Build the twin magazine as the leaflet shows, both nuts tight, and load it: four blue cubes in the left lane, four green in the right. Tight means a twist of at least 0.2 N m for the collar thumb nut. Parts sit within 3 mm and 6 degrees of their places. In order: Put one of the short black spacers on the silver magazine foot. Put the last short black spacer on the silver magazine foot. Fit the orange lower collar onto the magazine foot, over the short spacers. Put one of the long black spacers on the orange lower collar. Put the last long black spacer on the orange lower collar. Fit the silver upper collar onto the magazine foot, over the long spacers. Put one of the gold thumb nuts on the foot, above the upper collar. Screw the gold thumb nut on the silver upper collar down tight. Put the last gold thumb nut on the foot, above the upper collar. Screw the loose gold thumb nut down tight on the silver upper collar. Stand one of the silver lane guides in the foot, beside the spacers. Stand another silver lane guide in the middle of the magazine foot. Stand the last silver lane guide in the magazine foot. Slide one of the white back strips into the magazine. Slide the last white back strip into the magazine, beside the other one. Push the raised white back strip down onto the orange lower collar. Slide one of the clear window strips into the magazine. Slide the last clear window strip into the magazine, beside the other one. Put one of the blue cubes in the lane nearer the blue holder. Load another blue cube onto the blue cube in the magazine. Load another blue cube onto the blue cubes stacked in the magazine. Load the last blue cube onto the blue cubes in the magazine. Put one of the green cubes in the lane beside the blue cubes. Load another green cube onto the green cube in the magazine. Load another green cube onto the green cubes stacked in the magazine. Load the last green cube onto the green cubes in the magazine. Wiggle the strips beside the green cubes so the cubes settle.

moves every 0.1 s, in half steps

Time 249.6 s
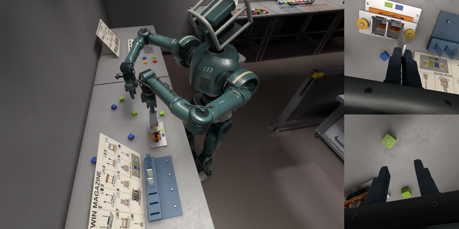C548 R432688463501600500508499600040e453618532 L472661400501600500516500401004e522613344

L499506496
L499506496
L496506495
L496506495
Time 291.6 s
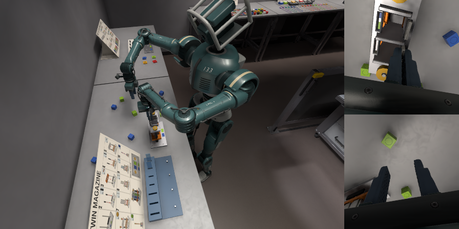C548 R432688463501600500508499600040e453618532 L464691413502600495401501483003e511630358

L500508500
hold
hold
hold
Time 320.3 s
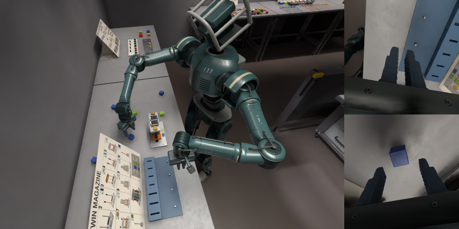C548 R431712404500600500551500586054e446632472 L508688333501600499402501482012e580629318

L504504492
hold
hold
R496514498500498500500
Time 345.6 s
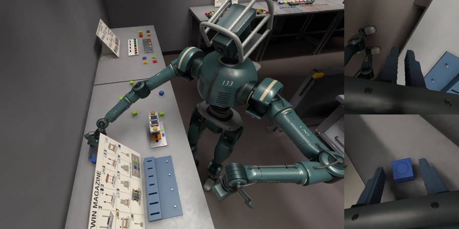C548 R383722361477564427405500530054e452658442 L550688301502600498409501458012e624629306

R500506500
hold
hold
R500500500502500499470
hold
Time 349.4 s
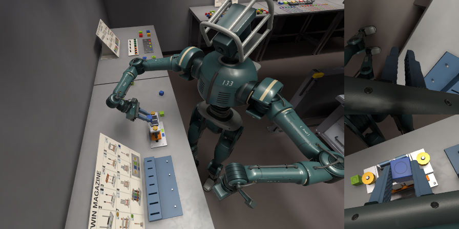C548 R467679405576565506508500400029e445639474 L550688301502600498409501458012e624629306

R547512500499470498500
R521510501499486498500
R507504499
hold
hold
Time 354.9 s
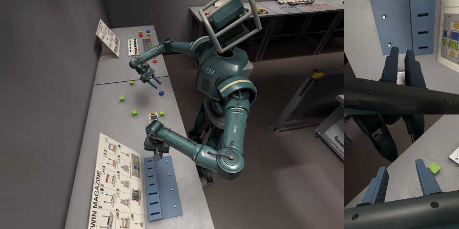C548 R475679478572562468458500409044e491641546 L481688348500600498401501517012e544629309

hold
R500486503502508506510
R496476508507518515500
R494488518516532526500
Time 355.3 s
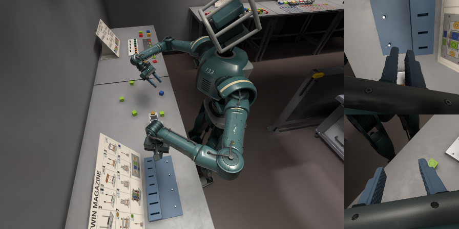C548 R475676479564568464450500413055e493639549 L481688348500600498401501517012e544629309

R490508526526546535500
R490518535532556539500
R491520536536558538500
R491520539541558534500
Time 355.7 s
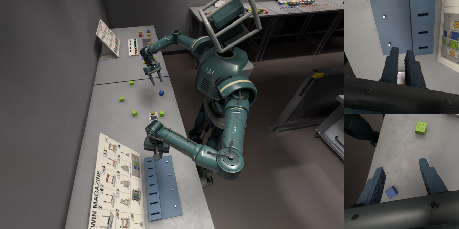C548 R473680487526591466419501441054e506632561 L481688348500600498401501517012e544629309

R492520540544558528500
R494520544548558523500
R496518545551558518500
R498516545553558511500
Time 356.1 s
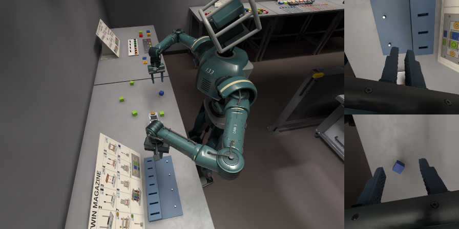C548 R472684496502600496402501481054e510630563 L481688348500600498401501517012e544629309

R503516547553558505500
R505516547554558499500
R508518548553558495500e448510460
R510536544552556491500e450506461
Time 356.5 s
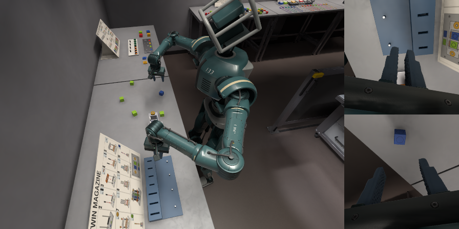C548 R473688506509594533403501525054e501633557 L481688348500600498401501517012e544629309

R512556539548552486500e450506455
R511580530535540486500e457502460
R508592519522526489500e468510467
R505582509512514495500e478520474
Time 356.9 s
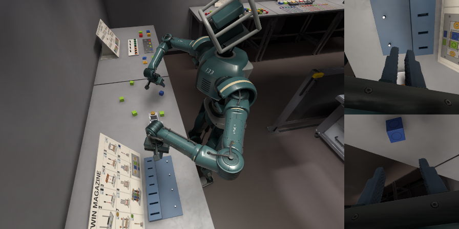C548 R475705512529582549413501550054e491634548 L481688348500600498401501517012e544629309

R503558503
R500530500
hold
R500500500
R500500500
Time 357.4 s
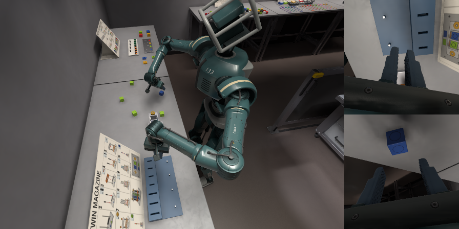C548 R475711512529582550414500550054e490637546 L481688348500600498401501517012e544629309

R500502500
R502514499
R502526499
R500536500
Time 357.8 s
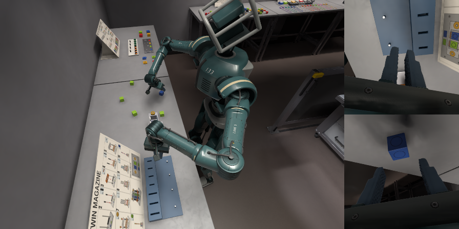C548 R475715512529582549414500550054e490638546 L481688348500600498401501517012e544629309

R500542500
R502538499
R502530499
R500516500
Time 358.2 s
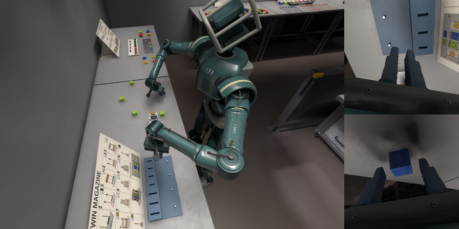C548 R475722512529582550414500550054e489642543 L481688348500600498401501517012e544629309

R500506500
hold
hold
R500500500500498500470
hold
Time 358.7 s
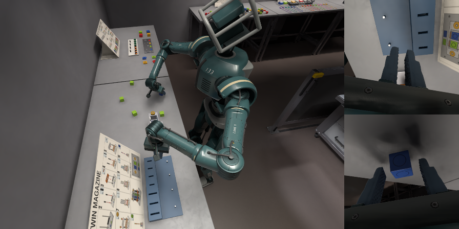C548 R475723512528582550413500550054e489642543 L481688348500600498401501517012e544629309

hold
hold
hold
hold
hold
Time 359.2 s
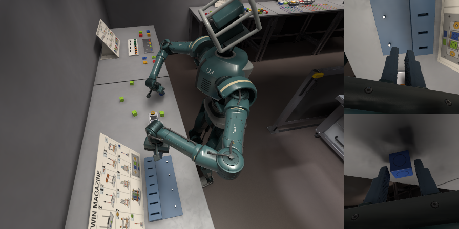C548 R475723512528582550413500550036e489642543 L481688348500600498401501517012e544629309

hold
hold
hold
hold
R500500500500500500494
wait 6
R500478500
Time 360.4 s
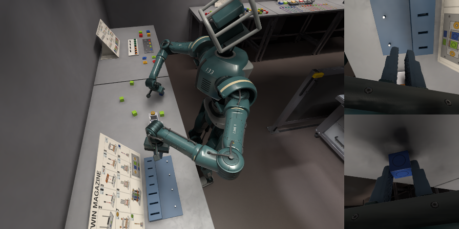C548 R475722512528582550413500550029e489642543 L481688348500600498401501517012e544629309

R500454500
R499430496500502500500
R500416490500504500500
R498406481500506500500e495456504
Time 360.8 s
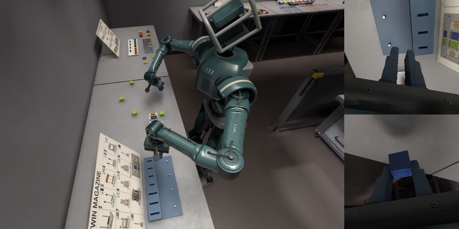C548 R475707510529583549414500551029e490637546 L481688348500600498401501517012e544629309

R498406473502508499500e483440488
R497408456502510499500e470426473
R498416442500514497500e466422458 Le499500498
R497426424500518497500e463424442
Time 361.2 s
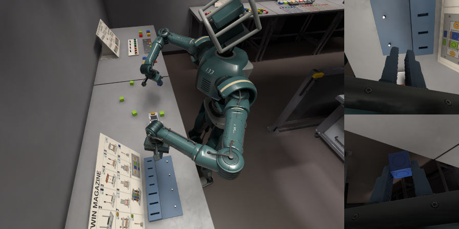C548 R475688500533582546419500558029e485622541 L481688348500600498401501517012e544629309

R496438410500522500500e461436428
R494454396500524500500e461462421
R495470387500526500500e463488417
R496482379500528500500e463502408
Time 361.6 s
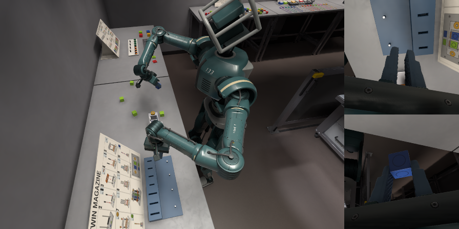C548 R474678477541582540431500572029e477613524 L481688348500600498401501517012e544628309

R496492376500530500500e469504406
R495498374499530498500
R495500372499530498500
R495502372500530500500
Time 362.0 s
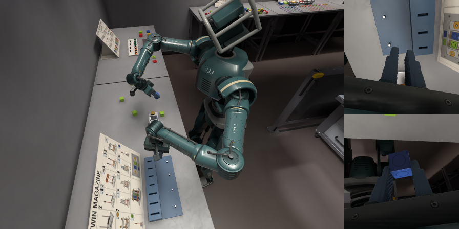C548 R472677449550581530449500586029e471615503 L481688348500600498401501517012e544628309

R495502374500530500500
R494502373500530500500
R494502373498530501500
R493504376498530501500
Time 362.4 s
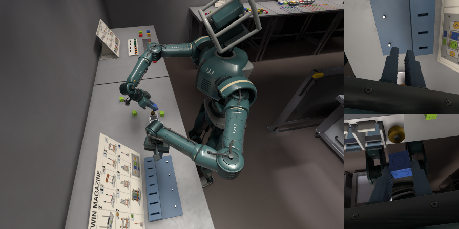C548 R471677422556581519469500595029e471619481 L481688348500600498401501517012e544628309

R493508384498528501500
R496512413500520500500
R497518446500512500500
R497514474498508501500
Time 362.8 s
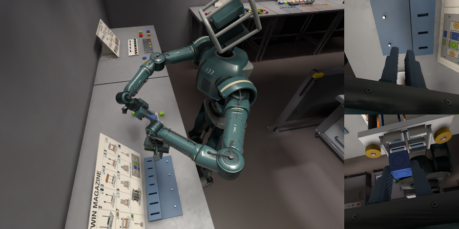C548 R470680405558581511482500598029e477625463 L481688348500600498401501517012e544628309

hold
hold
hold
R498502501
R498504501
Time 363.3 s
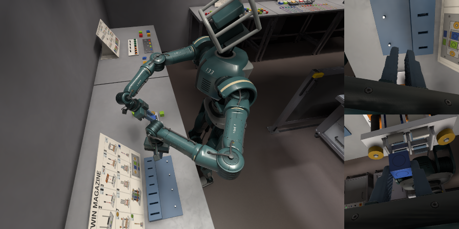C548 R470680405558581510483500598029e477625463 L481688348500600498401501517012e544628309

R501508502
R503510500498500501500
R501510502500500503500
R501510502
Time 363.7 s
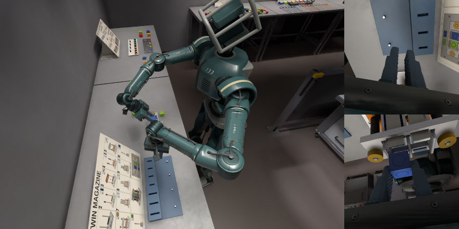C548 R470682405557582510483500598029e477626463 L481688348500600498401501517012e544628309

R500510500498500501500
R500510500
R500510500
R500510500
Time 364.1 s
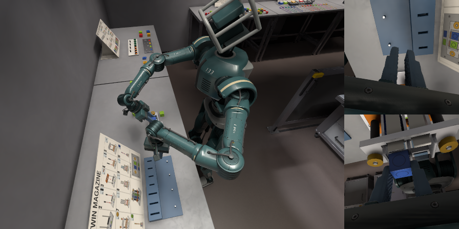C548 R470684405556582509483501598029e476627464 L481688348500600498401501517012e544628309

R500510500
R500510500
R500508500
R500504500
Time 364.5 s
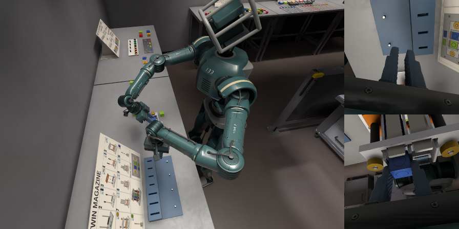C548 R470686405557582509483501598029e477628464 L481688348500600498401501517012e544628309

R500502500
hold
hold
R500500500500500500525
hold
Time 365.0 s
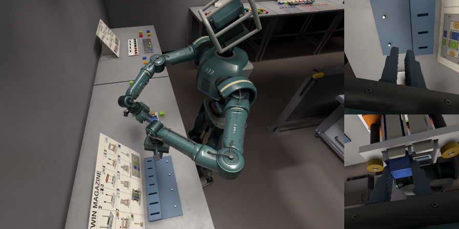C548 R470687405556582509483501598031e477628464 L481688348500600498401501517012e544628309

hold
hold
hold
hold
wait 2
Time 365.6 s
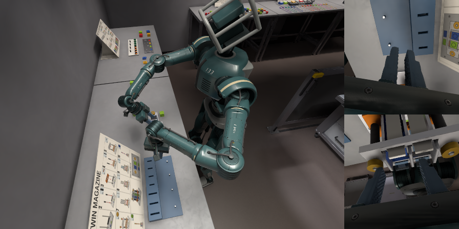C548 R470687405556582509483501598054e477628464 L481688348500600498401501517012e544628309

R501496502
R507484505500498503500
R517472512499498506500
R538484523499500511500e481456555
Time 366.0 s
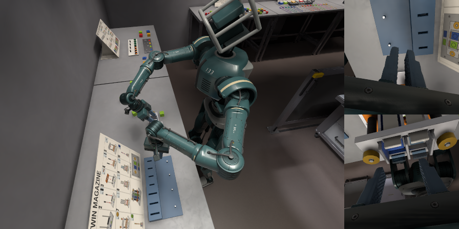C548 R473683407554584509482501598054e475625467 L481688348500600498401501517012e544628309

R556502537497500518500e477456573
R566514549497498521500e482460579
R565524563495496525500
R558534577493496529500
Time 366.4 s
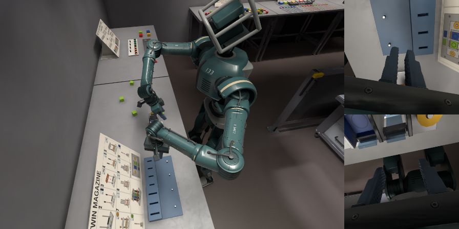C548 R487687419538592508480500598054e471616483 L481688348500600498401501517012e544629309

R536540594492496535500
R508542610494496536500
R474540613494496534500
R452542605493496529500
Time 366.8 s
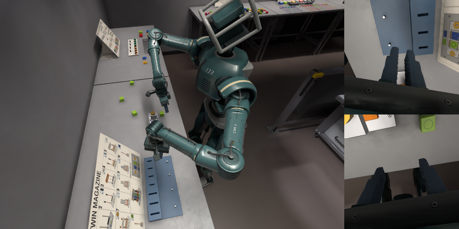C548 R486696441512599503478500597054e472608503 L481688348500600498401501517012e544629309

R448556587495496525500
R457570567497496518500
R473570540499498511500e499542530
R488556517e496548514
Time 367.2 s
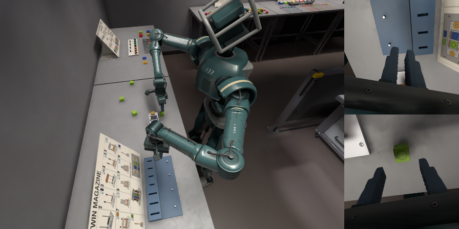C548 R478710454501600500476500597054e474614516 L481688348500600498401501517012e544628309

R497530503e497532505
R500510500
R500500500
hold
R500502500
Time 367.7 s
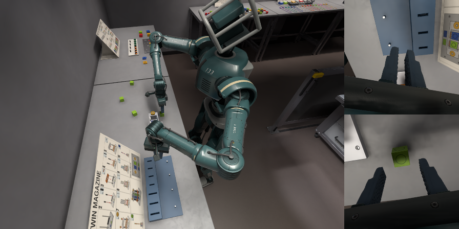C548 R478712454500600500476500597054e473618517 L481688348500600498401501517012e544628309

R499512498498506501500
R499526498498510501500
R500538500500508500500
R500542500
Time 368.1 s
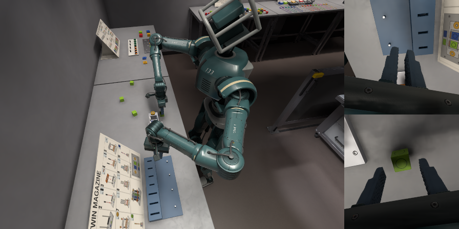C548 R478717454500600500481500598054e473621516 L481688348500600498401501517012e544628309

R499538498e497534497
R499530498e502538506 Le500504500
R500516500e502526506
hold
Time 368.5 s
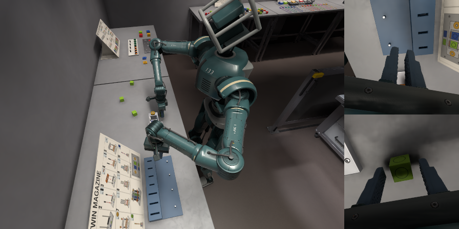C548 R478724454500600500481500598054e473628516 L481688348500600498401501517012e544629309

hold
hold
R500500500500502500470
hold
hold
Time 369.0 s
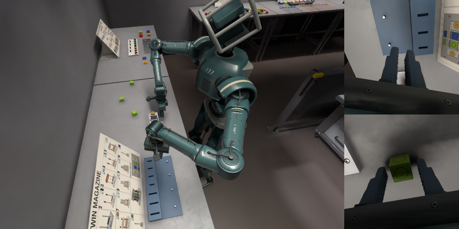C548 R478724454500600500482500598044e473628516 L481688348500600498401501517012e544629309

hold
hold
hold
hold
R500500500500498500494
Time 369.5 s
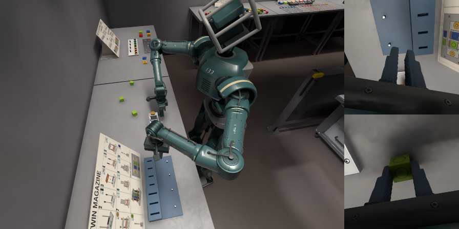C548 R478724454500600500482500598030e473628516 L481688348500600498401501517012e544629309

hold
hold
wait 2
R500482500
R500460500
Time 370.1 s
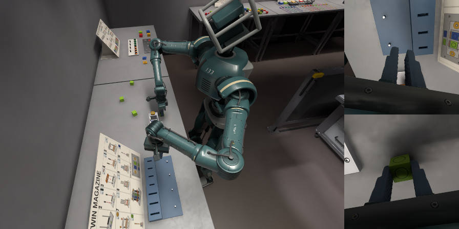C548 R478723454500600500481500598029e473627516 L481688348500600498401501517012e544629309

R499440498
R497426497500502500500
R496416493
R497412490e508446509
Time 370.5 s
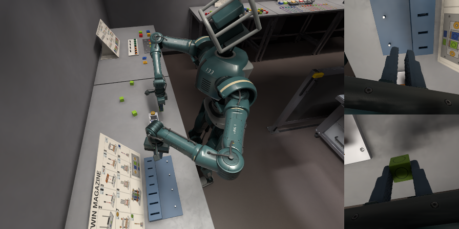C548 R477707453499600500482500598029e474619520 L481688348500600498401501517012e544629309

R496412483e506446495
R495414475e505452491
R491414464e502460480
R487416453e500460469
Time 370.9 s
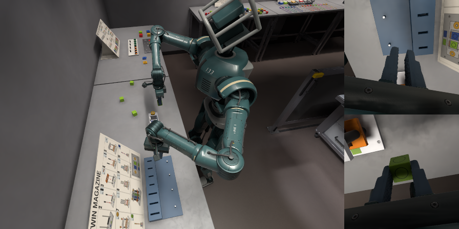C548 R476688448500600500482500598029e475608518 L481688348500600498401501517012e544629309

R486426439e496466454
R483438426500502500500e493474435
R477454410e491484420
R477476403e492494408
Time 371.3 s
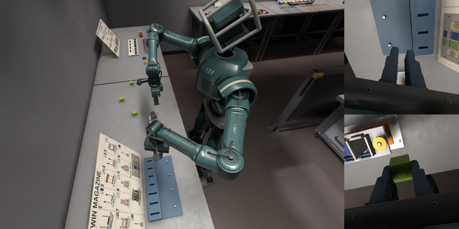C548 R472674432500600500482500598029e474603504 L481688348500600498401501517012e544629309

R478504404
R481530417497502500500
R488542448
R493540479498500501500
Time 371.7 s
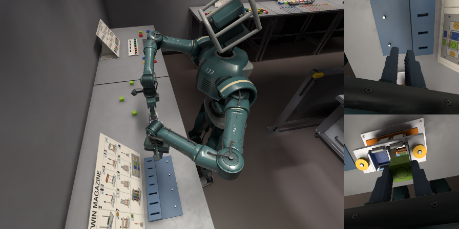C548 R469678415501600500483500599029e473607488 L481688348500600498401501517012e544629309

R497526497
hold
hold
hold
R500502500
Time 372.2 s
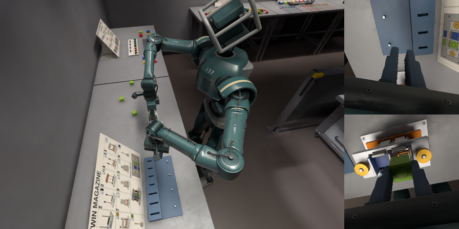C548 R468682414500600499483501599029e472608487 L481688348500600498401501517012e544629309

R500506500
R503510500501500502500
R503512500
R503512500
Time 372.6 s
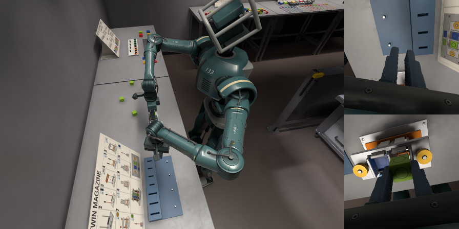C548 R468683414499600500483500599029e472609486 L481688348500600498401501517012e544629309

R502512499
R502512499
R500512500
R500512500
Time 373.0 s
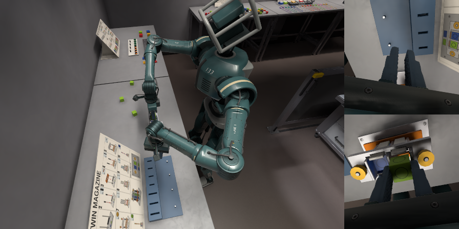C548 R469686414499600500483500599029e472610486 L481688348500600498401501517012e544629309

R500510500
R500508500
hold
hold
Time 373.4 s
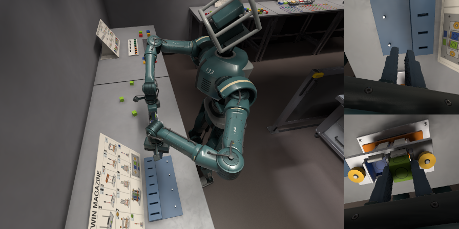C548 R469688414499600500483500599029e472611486 L481688348500600498401501517012e544629309

hold
R500500500500500500525
hold
hold
hold
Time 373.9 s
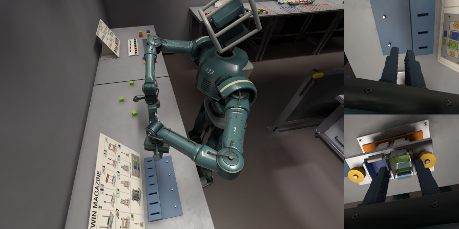C548 R469688414499600500483500599047e472611486 L481688348500600498401501517012e544629309

hold
hold
hold
hold
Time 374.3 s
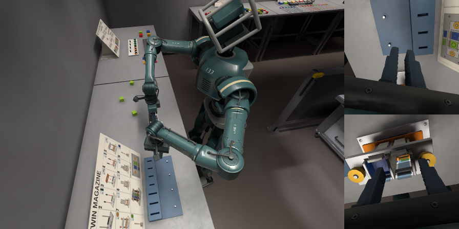C548 R469688414499600500483500599054e472611486 L481688348500600498401501517012e544629309

hold
R493484501
R481474502500498500500
R451486504500492500500
